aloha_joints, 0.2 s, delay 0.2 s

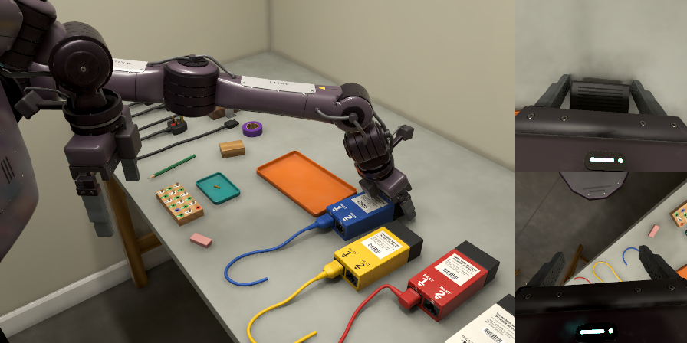R joints 154 11 -111 121 -46 50 -152, 307 22 267, 0 0 -100, 0 100 0, 110. L joints 80 13 -85 15 -56 -20 -62, 761 330 18, 39 25 -88, 54 -84 0, 90. Torso joints 672. Camera 560 -467 672, -9 81 -59, 100 8 -5
[1.391, 0.223, -1.479, 0.254, -0.985, -0.349, -1.076, 0.82, 2.695, 0.193, -1.931, 2.112, -0.809, 0.868, -2.648, 1.00, 0.672]

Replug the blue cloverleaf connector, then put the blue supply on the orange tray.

[1.391, 0.220, -1.478, 0.247, -0.986, -0.347, -1.080, 0.45, 2.695, 0.193, -1.931, 2.112, -0.809, 0.868, -2.648, 1.00, 0.672]
